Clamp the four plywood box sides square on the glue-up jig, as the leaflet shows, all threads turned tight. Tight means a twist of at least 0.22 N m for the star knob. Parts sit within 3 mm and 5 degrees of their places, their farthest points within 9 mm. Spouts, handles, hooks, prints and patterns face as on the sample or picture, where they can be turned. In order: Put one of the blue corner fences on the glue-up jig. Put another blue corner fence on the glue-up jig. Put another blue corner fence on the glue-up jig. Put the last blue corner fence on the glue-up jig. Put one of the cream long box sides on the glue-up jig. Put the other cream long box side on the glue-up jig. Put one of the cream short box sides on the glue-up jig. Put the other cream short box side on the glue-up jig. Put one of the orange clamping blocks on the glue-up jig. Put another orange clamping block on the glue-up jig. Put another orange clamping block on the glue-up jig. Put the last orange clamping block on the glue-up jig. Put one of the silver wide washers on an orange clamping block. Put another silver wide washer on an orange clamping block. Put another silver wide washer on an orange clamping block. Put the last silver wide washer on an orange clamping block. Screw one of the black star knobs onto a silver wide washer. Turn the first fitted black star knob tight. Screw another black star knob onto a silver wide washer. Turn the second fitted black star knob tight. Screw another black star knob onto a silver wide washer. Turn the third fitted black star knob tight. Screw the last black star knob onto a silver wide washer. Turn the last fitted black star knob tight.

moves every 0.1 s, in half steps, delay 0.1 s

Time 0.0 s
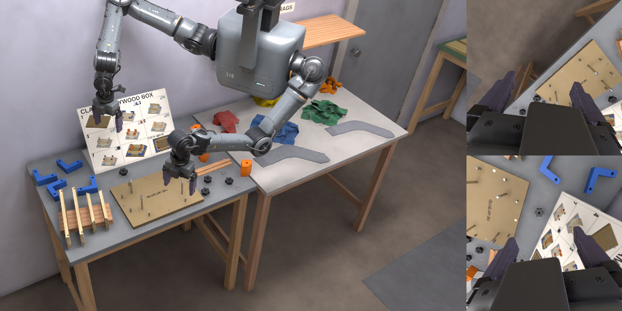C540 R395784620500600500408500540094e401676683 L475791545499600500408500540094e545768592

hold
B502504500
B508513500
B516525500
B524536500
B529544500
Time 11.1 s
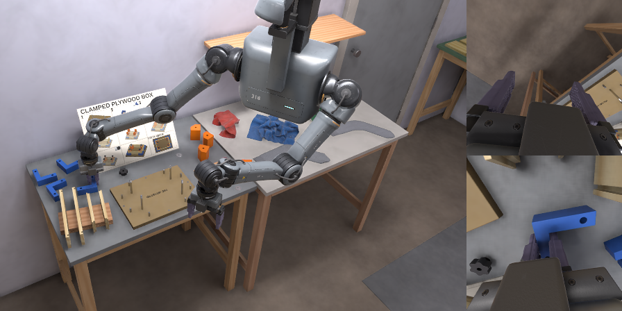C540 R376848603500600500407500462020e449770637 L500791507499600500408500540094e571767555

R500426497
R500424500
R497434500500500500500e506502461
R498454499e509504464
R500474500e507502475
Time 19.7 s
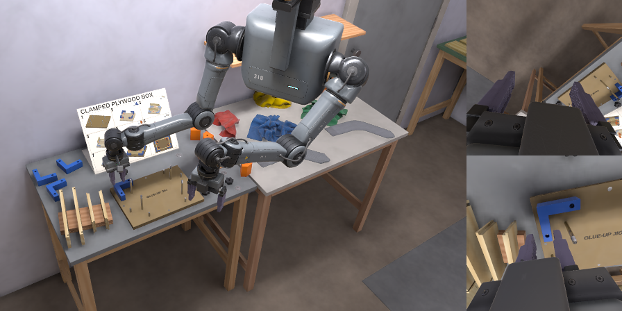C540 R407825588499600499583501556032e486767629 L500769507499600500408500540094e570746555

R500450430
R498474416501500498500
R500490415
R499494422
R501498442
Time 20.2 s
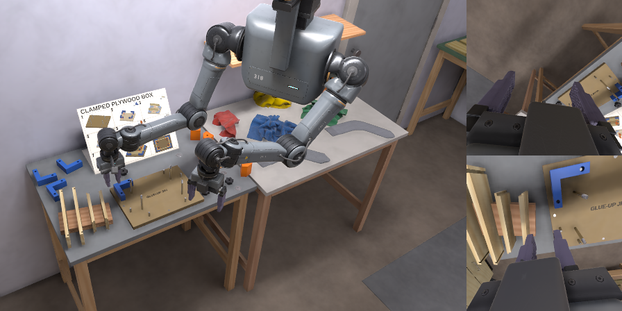C540 R407816569500600500583500556032e479764622 L500769507499600500408500540094e571746555

R500500462
R499502482
R499500492
hold
hold
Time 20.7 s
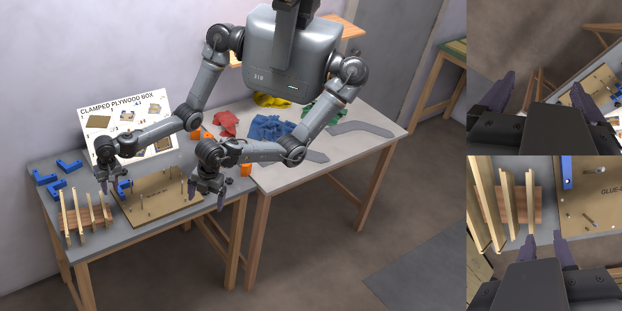C540 R407816560500600500583500556032e477761616 L500769507499600500408500540094e570746555

hold
hold
hold
R502502501
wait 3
B500496498
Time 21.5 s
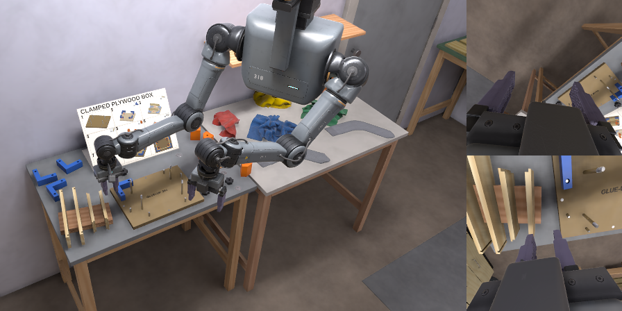C540 R407816560500600500583500556032e477761616 L500769507499600500408500540094e570746555

B499487493
B499474486
B499461480
B499451475
B498444471
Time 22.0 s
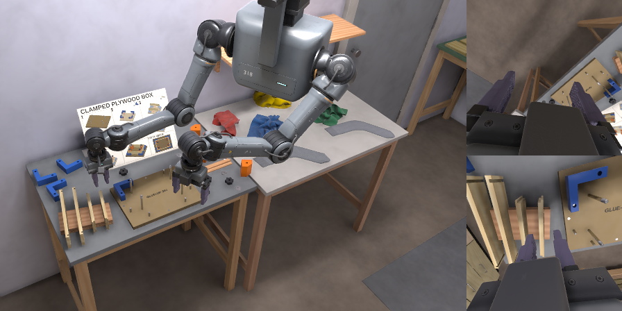C540 R389816576500600500586500551032e462761628 L479769518499600500411500545094e552746562

B497440468
B497439468
B498443470
B498450473
B498459478
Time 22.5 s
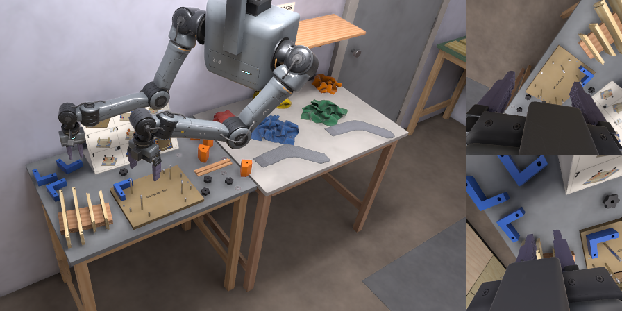C540 R356816612500600500592500540032e435761655 L438769544499600500417500556094e517746578

L503500500 B499471484
B500484491
hold
hold
hold
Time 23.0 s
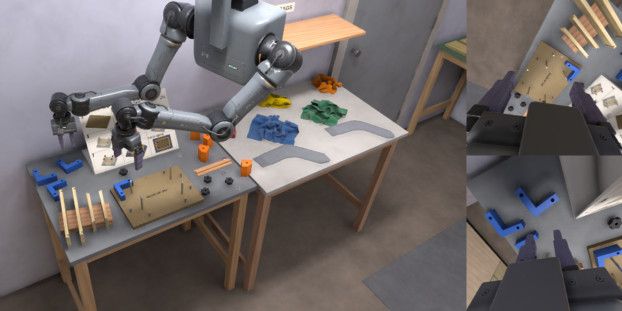C540 R348816622500600500593500537032e428761663 L429769552500600500419500558094e507746584

hold
hold
hold
R499506502500510500514
R499512504500522500500
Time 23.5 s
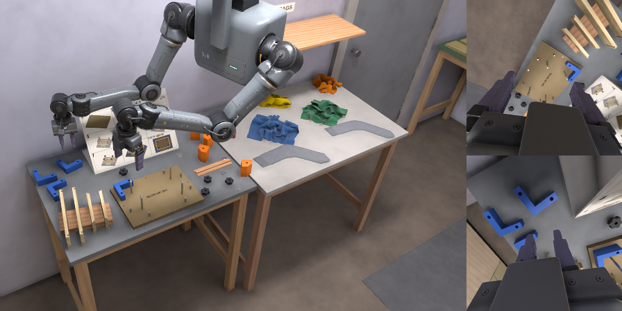C540 R349816622500600500594500535032e429761662 L429769551499600500419500558094e508746583

R499522507500538500500
R498530509500552500500
R497536510500562500500
R496538512500566500500
R497538513500566500500
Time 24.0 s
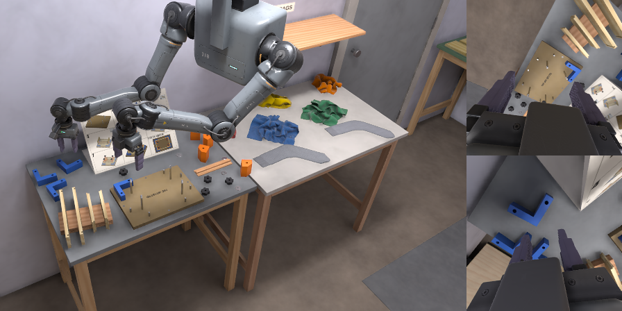C540 R348824625500600500600500492046e429761660 L429769551499600500419500558094e508746583

R497538513500564500500
R496540512500562500500
R497544510502558501500
R497548507502542501500
R499552504500524500500
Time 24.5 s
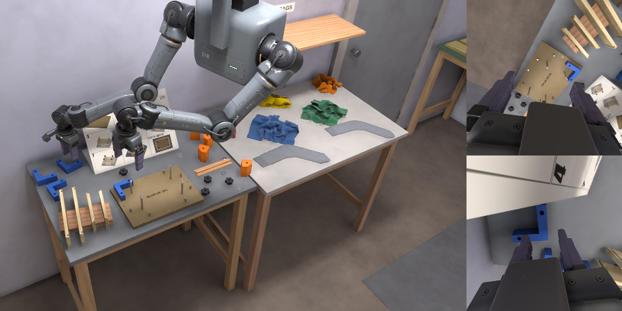C540 R347837628500600500577500436046e426757651 L429769551499600500419500558094e508746583

R499540502500510500500
R500526500
R500512500
R500504500
hold
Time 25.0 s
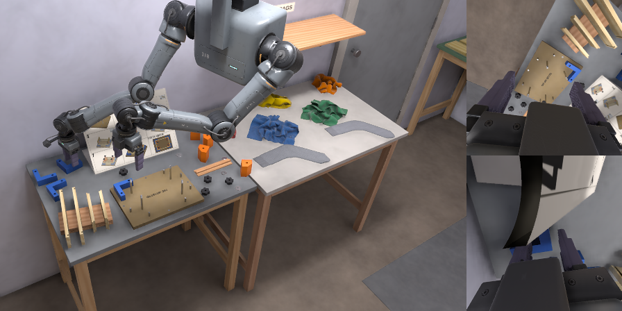C540 R347843628500600500574500433046e424755649 L429769551499600500419500558094e508746583

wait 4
R501500498
hold
hold
hold
R500508503500502500495
R502520504
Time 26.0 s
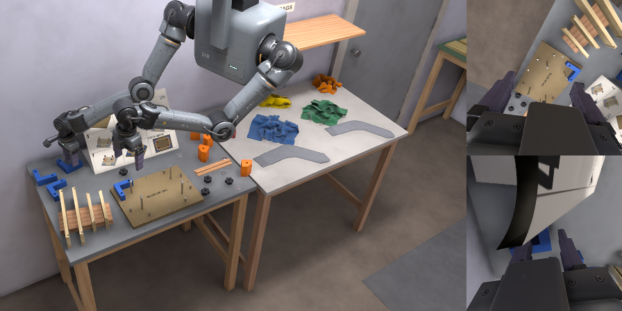C540 R347843628500600500574500433046e425755649 L429769551499600500419500558094e508746583

R502526504
R502528501
R500524500
R498518499
R500510500
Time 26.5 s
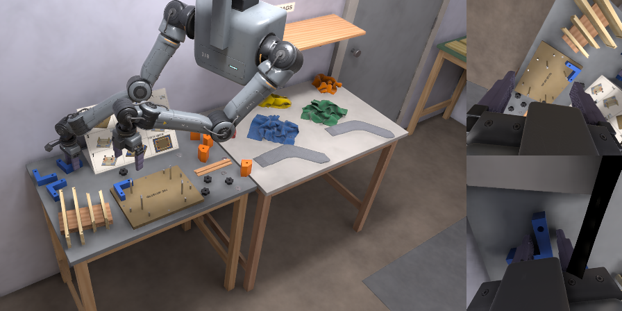C540 R347850629500600500573500432041e421753649 L429769551499600500419500558094e508746583

hold
R500502500
hold
hold
hold
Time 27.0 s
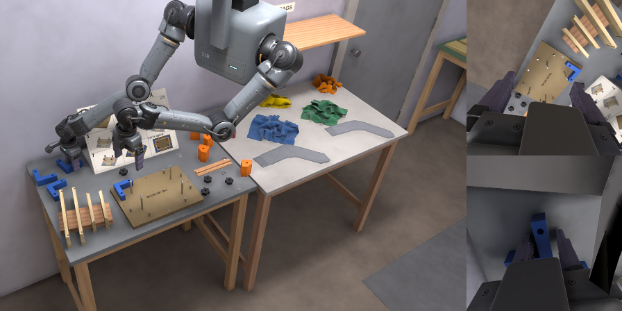C540 R347851629500600500573500432041e421753649 L429769551499600500419500558094e508746583

hold
R500498500500500500460
hold
hold
hold
hold
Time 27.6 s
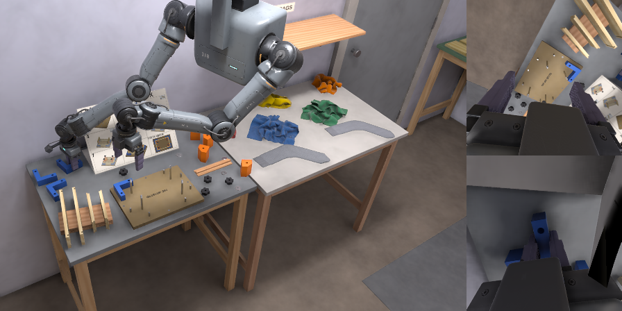C540 R347851629500600500573500432020e421753649 L429769551499600500419500558094e508746583

hold
R500492500
R499474502e518512507
R499448502
R499418502
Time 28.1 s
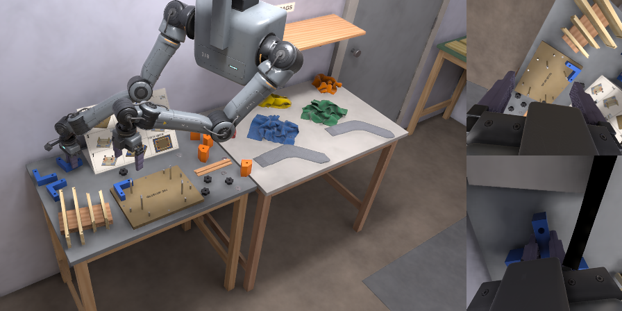C540 R347847629500600500573500432020e423754649 L429769551499600500419500558094e508746583

R503400497500496500500
R511396493500490500500
R526410487501480498500
R546430475501466498500
R566458466501450498500
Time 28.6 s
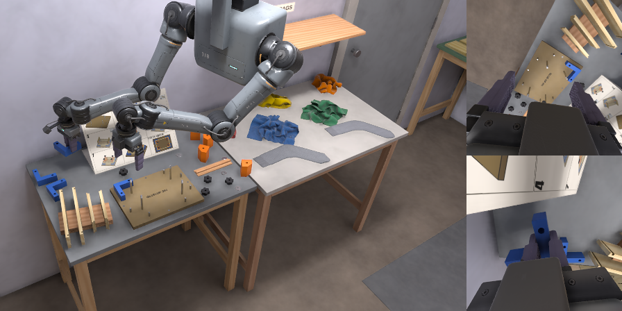C540 R351822627499600500581501441020e429760658 L429769551499600500419500558094e508746583

R585482458501436498500
R594496457498428499500
R595500461498426499500
R594502473500428500500
R594502486500426500500
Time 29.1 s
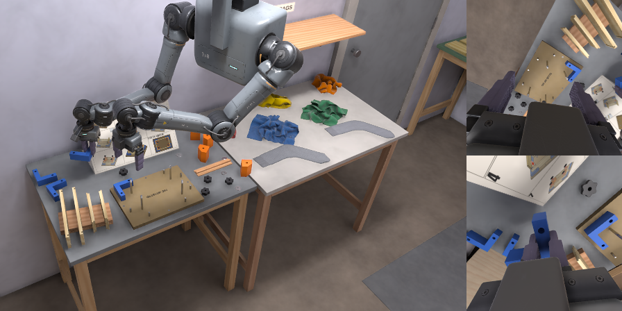C540 R375818616500600500600500500020e439766670 L429769551499600500419500558094e508746583

R595500497501426498500e561514549
R595500507500428500500e560510553
R593500516498428499500e557504557
R593500521500428500500e556500558
R593500521500426500500e553496561
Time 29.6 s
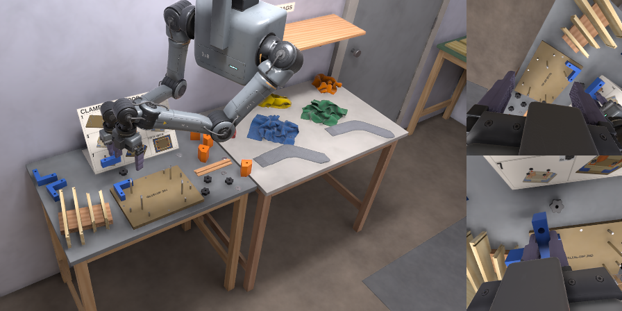C540 R404818618499600500571500570020e458769688 L429769551499600500419500558094e508746584

R594502524500426500500
R592500523501428498500
R592500523501428498500
R592500523500428500500
R594500524500428500500
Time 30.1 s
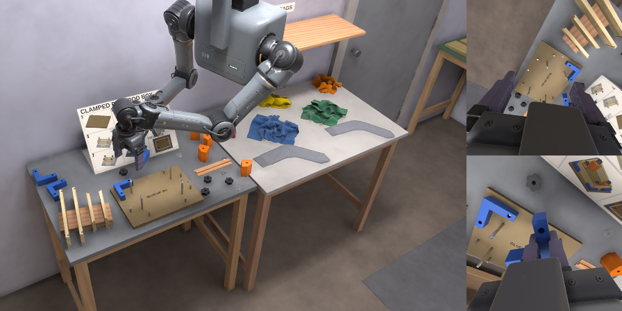C540 R430818624499600500508500600020e467765706 L429769551499600500419500558094e508746583

R594504524500428500500
R589508520498430499500
R577524519500440497500
R558550514501454498500
R538568507500470500500
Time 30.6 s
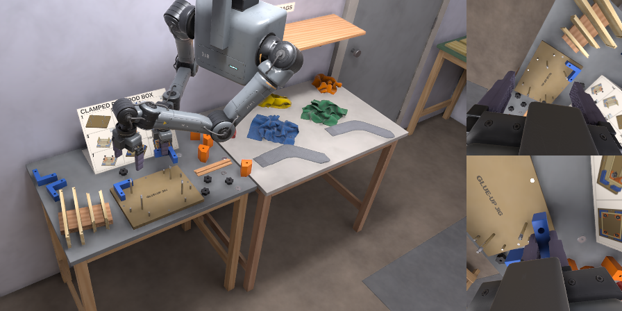C540 R451822630500600500454500589020e467760718 L429769551499600500419500558094e508746583

R520574504500486500500
R509564502498494499500
R503544500
R500524500
R497508500
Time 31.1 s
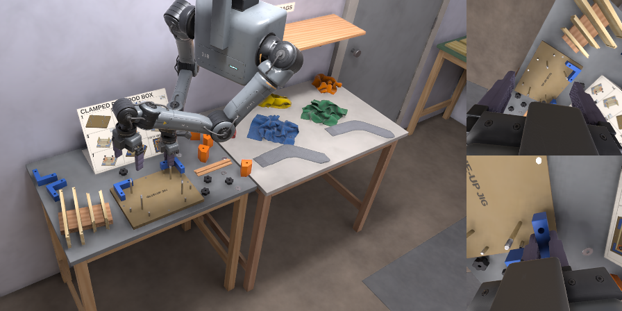C540 R455839631500600500444500583020e468760717 L429769551499600500419500558094e508746583

hold
hold
R500500500
R500504500
R501514498
R501522498
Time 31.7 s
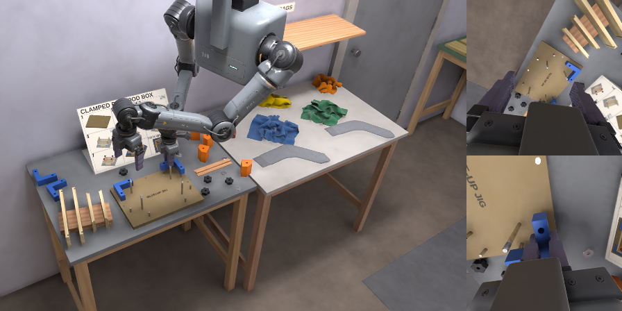C540 R455840631500600500444500583020e468761717 L429769551499600500419500558094e508746584

R500528500
R500528500
R502524501
R500514500
R500506500
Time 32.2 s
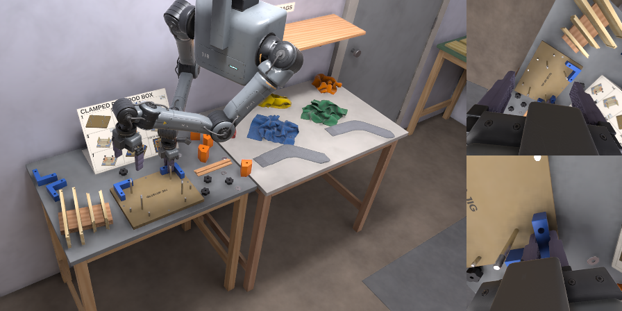C540 R455847631500600500444500583020e469761715 L429769551499600500419500558094e508746583

hold
R502506501501500498500
hold
hold
R502506501500500500512
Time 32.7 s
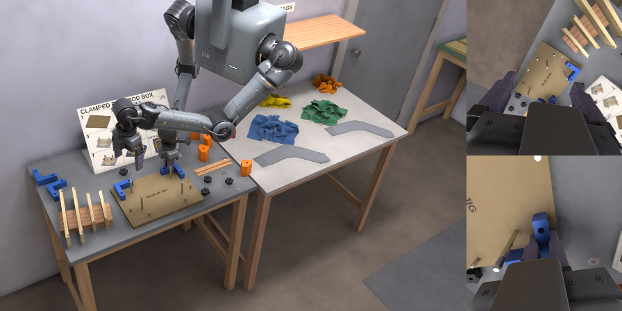C540 R455847631500600500444500583020e469762715 L429769551499600500419500558094e508746584

hold
hold
hold
hold
hold
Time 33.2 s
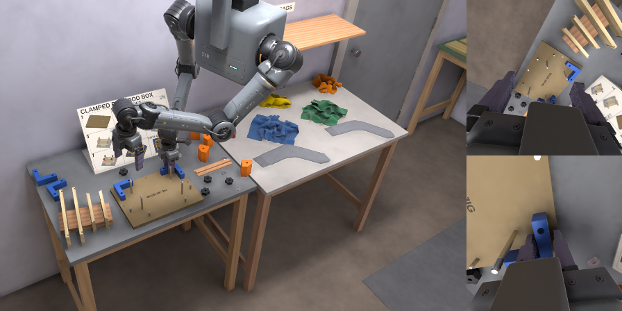C540 R455847631500600500444500583032e469762715 L429769551499600500419500558094e508746583

R499490502
R500476500
R497452500500502500500
R492426501500506500500
R477416507500514500500
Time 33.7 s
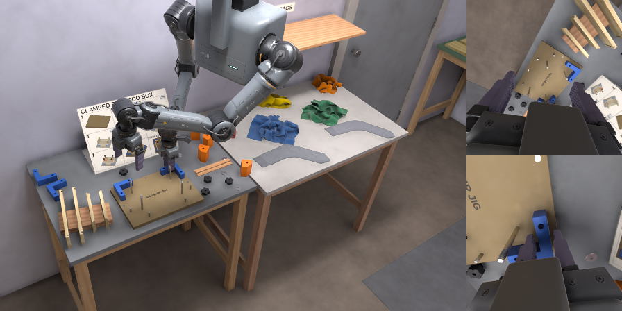C540 R455839631500600500445500584032e468760717 L429769551499600500419500558094e508746583

R457420509500528500500
R436438512501542498500
R418460516501554498500
R407476520500562500500
R403482522502564501500
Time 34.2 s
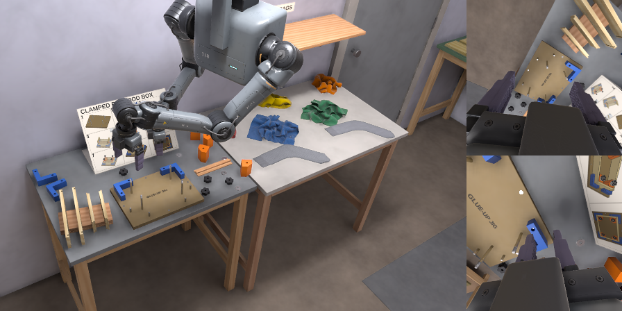C540 R441823633501600500473500596032e476760716 L429769551499600500419500558094e508746584

R401484520502564501500
R400486519502566501500
R404486520502564501500
R407486520502562501500
R417488517499554502500
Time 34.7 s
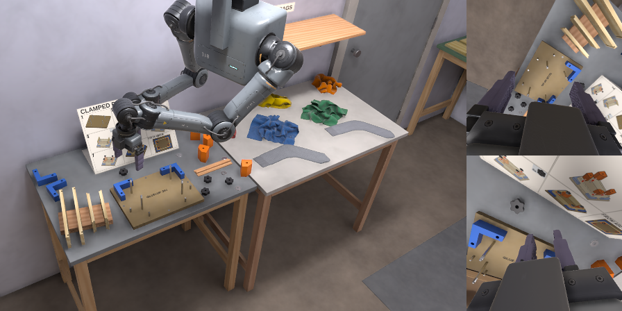C540 R412818640500600500539500592032e474766701 L429769551499600500419500558094e508746583

R432488514499544502500
R453492511502532501500
R468496508502520501500
R483498505500510500500
R496500499500504500500
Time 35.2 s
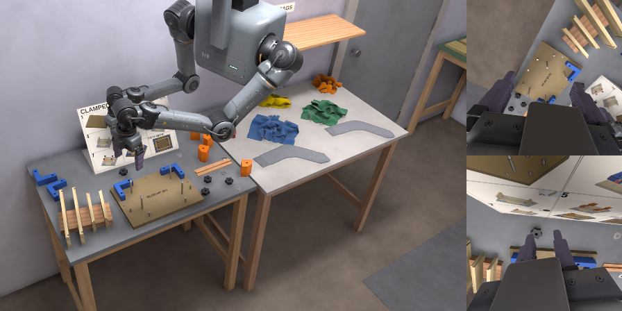C540 R397816643500600500567500575032e468768695 L429769551499600500419500558094e508746583

R500500500
hold
R500500500
B500500503
B499499512
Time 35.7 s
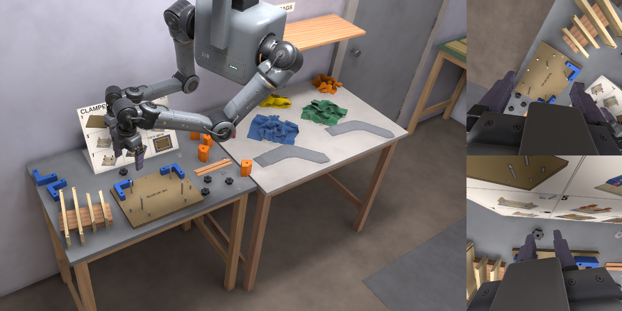C540 R397816643500600500567500574032e468768696 L429769551499600500419500558094e508746584

B498498525
B496496538
B495494549
B495493558
B495493565
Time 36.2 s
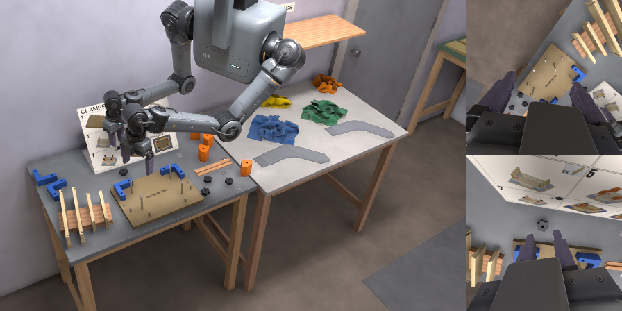C540 R399816629500600500557500582032e460768690 L442769543499600500412500547094e518746586

B494492571
B494492574
B494492574
B494492572
B494492567
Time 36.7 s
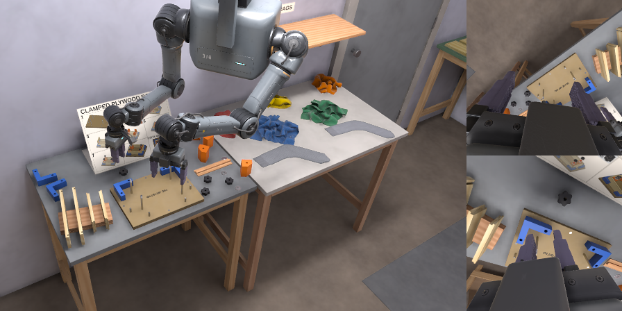C540 R407816603500600500532500595032e450768678 L473769532499600500402499521094e534746594

B494493561
B495494552
B497495542
B498497530
B499498517
